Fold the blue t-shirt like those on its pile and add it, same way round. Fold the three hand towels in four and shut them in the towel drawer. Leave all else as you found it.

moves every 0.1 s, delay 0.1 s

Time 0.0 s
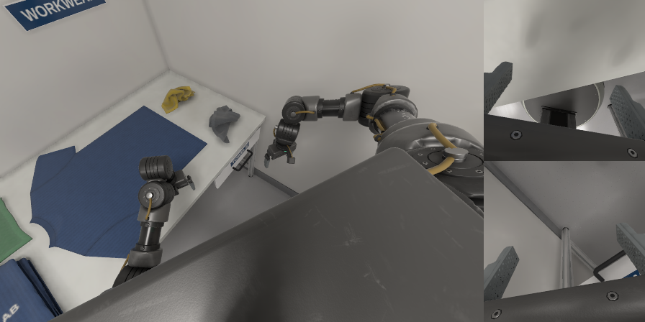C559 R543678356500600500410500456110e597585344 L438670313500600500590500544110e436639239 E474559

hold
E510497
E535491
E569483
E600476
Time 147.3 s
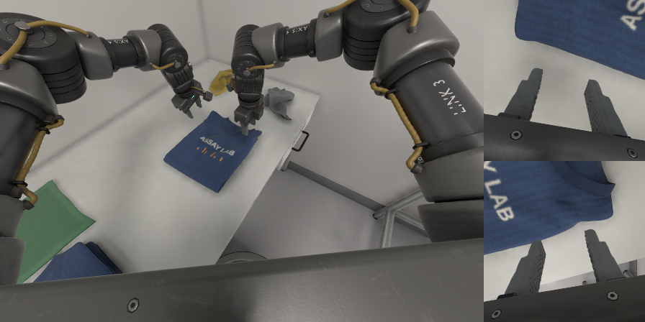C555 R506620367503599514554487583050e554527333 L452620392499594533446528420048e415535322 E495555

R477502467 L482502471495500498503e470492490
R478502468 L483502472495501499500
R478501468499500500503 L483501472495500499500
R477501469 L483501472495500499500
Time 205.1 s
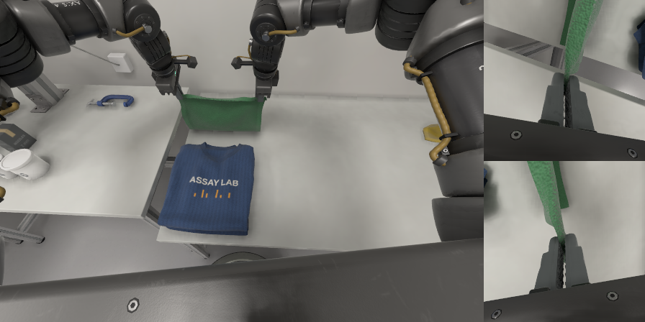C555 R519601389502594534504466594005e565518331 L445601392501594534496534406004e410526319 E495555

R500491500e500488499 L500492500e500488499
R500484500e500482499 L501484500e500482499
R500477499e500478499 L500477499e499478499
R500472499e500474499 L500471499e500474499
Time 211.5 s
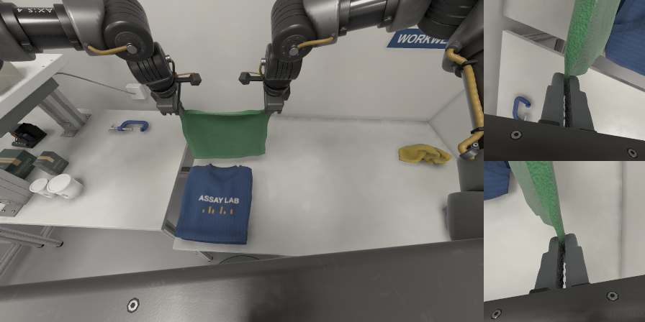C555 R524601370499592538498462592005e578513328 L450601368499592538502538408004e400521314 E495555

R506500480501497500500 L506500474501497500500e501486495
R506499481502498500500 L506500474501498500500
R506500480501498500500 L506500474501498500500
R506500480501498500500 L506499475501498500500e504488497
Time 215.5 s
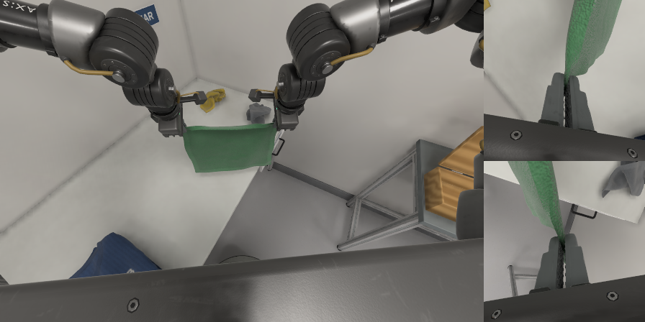C555 R529601356497591541493459591005e582510328 L455601350497591541508541409004e401512308 E495555

B499500421
B499500423
B500500428
B500500432
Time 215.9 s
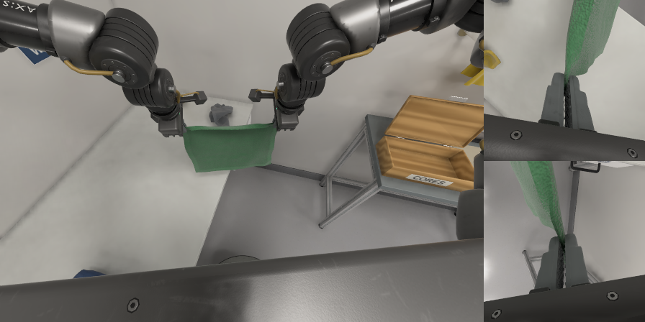C555 R529601356496591541493459591005e585510326 L455601350497591541508541409004e404512311 E495555

L499500500 B500500437
R499500500 B500500441
L499499499 B500500448
B500500454
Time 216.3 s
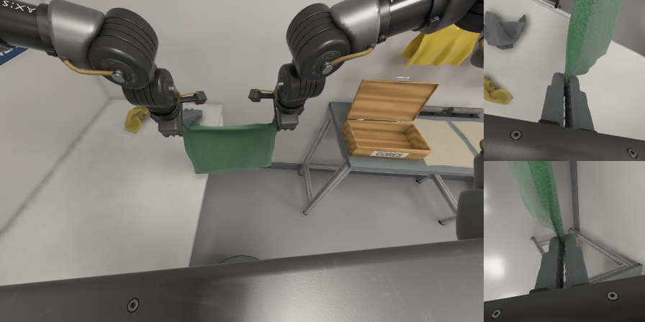C555 R529601356496591541493459591005e585510325 L455601350497591541508541409004e404512311 E495555

B500499459
L499500499 B500499466
R499500500 B499499472
B500499478
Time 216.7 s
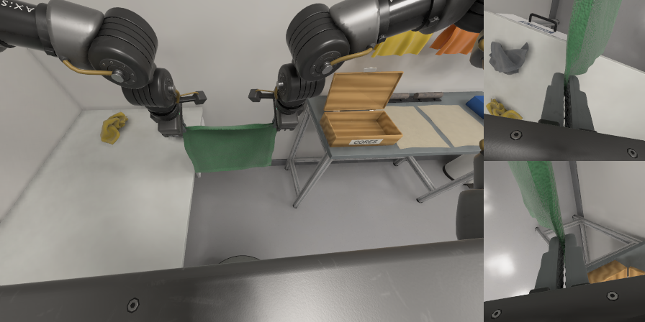C555 R529601356496591541493459591005e584510326 L455601350497591541508541409004e403512310 E495555

L498500499 B500499484
R498499500 B500499492
hold
hold
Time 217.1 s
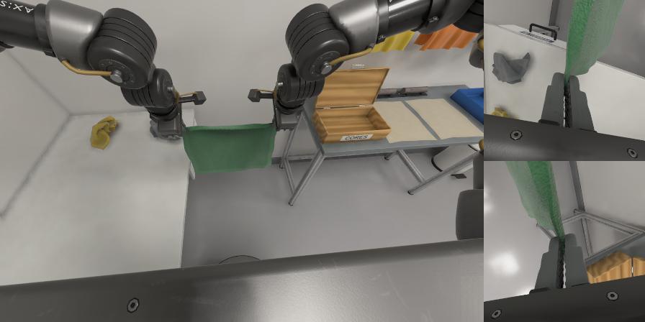C555 R528601356496591541493459591005e584510326 L455601350497591541508541409004e403512311 E495555

hold
hold
hold
B500500500
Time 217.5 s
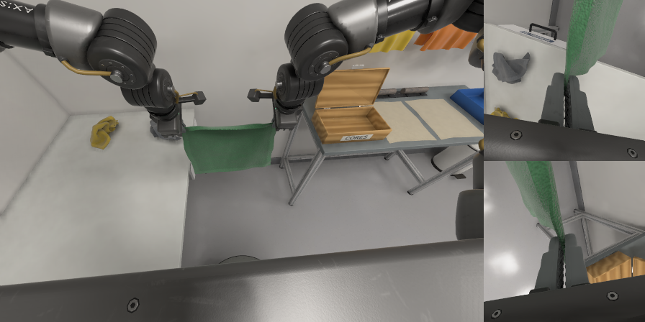C555 R528601356497591541493459591005e584510326 L455601350497591541508541409004e403512311 E495555

hold
hold
hold
hold
hold
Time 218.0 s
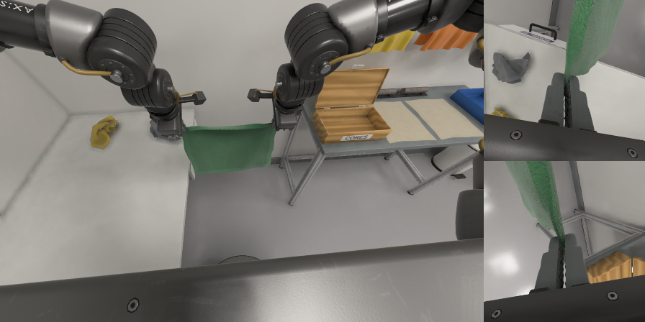C555 R528601356497591541493459591005e585510326 L455601350497591541508541409004e404512311 E495555

hold
hold
hold
hold
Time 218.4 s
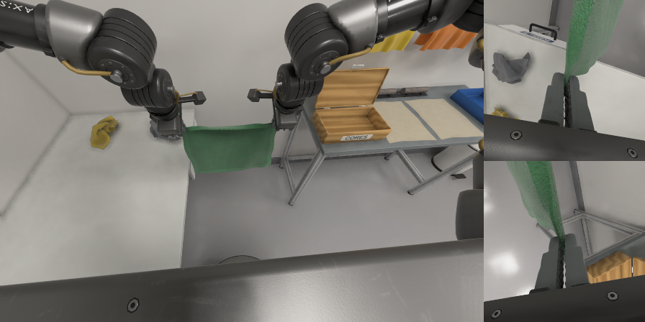C555 R528601356497591541493459591005e585510326 L455601350497591541508541409004e403512311 E495555

hold
hold
hold
hold
B503500500
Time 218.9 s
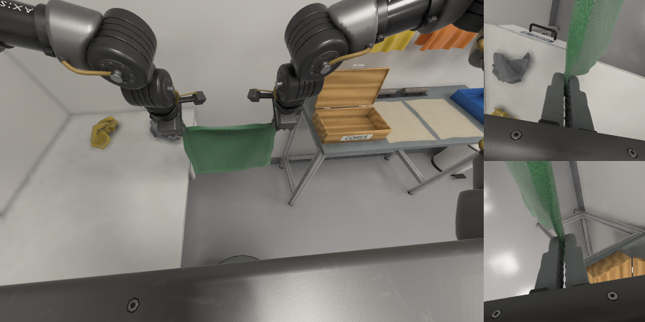C555 R528601356497591541493459591005e584510326 L455601350497591541508541409004e403512311 E495555

B509500500
B518500500
B528500501
B538500503
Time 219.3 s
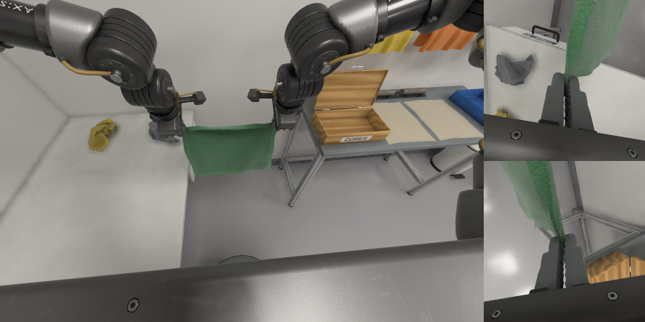C555 R528600356497591541493458591005e584510326 L455600350497591541508541409004e403512311 E495555

B546500503
B553501503
B559501502
B564501500
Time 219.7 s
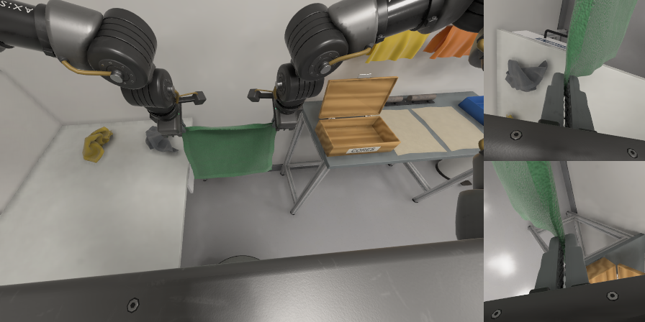C555 R528600356497591541493459591005e585510326 L455601350497591541508541409004e403512311 E495555

B568500498
B570500498
B571500498
B572500499
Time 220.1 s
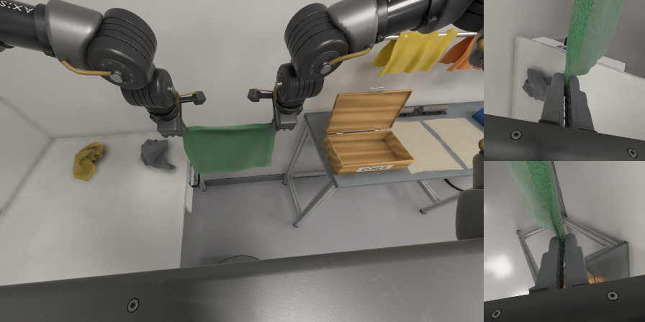C555 R528601356497591541493459591004e585510322 L455601350497591541508541409004e404512307 E495555

B570500498
B566500498
B562500498
B557500499
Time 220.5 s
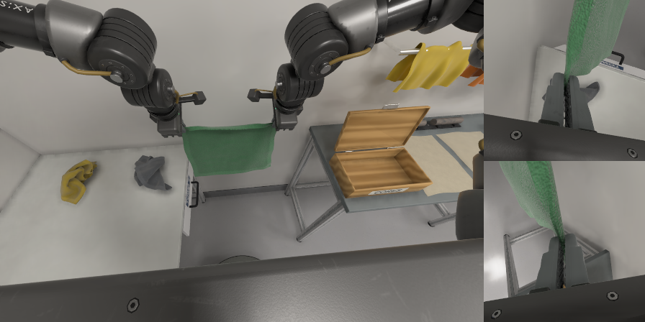C555 R528601356497591541493459591004e585510322 L455601350497591541508541409004e404512307 E495555

B550500499
B542500499
B533500499
B525500500
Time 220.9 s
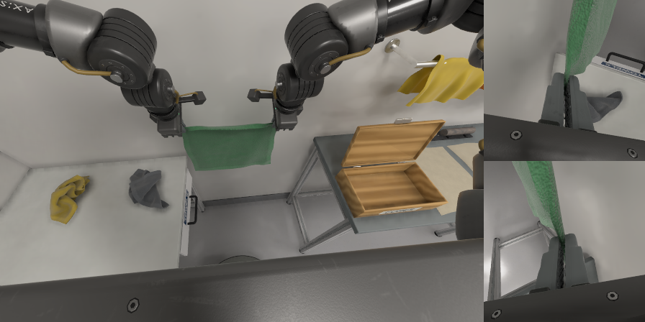C555 R528601356497591541493459591004e585510323 L455601350497591541508541409004e404512308 E495555

B515500500
hold
B500500503
B499500509
